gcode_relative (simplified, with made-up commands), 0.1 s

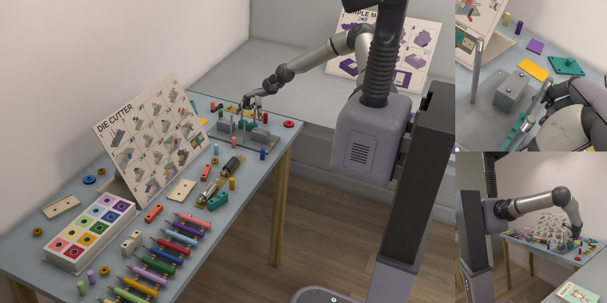R 518 -290 74, -1 44 -90, 100 0 -1, 56, tips 12 -7 104, 12 85 105, 5 37 62, -9 34 55. Base. Camera -109 1080 1007, 37 -72 -59, -89 -46 0

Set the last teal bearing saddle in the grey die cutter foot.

G91 G1 X-0.1 Y1.1 Z14.6 A0.0 B0.0 C0.0 S55.9
